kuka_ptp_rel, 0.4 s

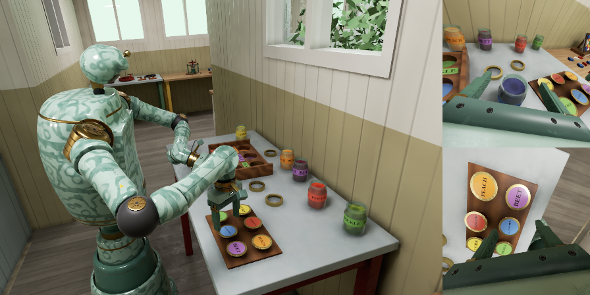R joints 62 60 -59 110 -146 120 -124, 436 -320 102, -1 -1 -100, -79 -61 2, 78. L joints 67 24 -100 118 11 -87 -64, 479 -26 112, 86 -39 -34, -41 -91 0, 100. Torso joints 354. Base. Camera 336 -1038 662, 12 91 -40, 99 -16 -6

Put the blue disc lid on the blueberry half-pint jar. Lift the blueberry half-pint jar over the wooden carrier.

R: PTP_REL {A1 -2.22, A2 -4.75, A3 -2.01, A4 -2.20, A5 -2.31, A6 -3.44, A7 2.77}
L: PTP_REL {A1 -0.02, A2 -0.01, A3 0.01, A4 0.04, A5 0.01, A6 -0.07, A7 -0.01}
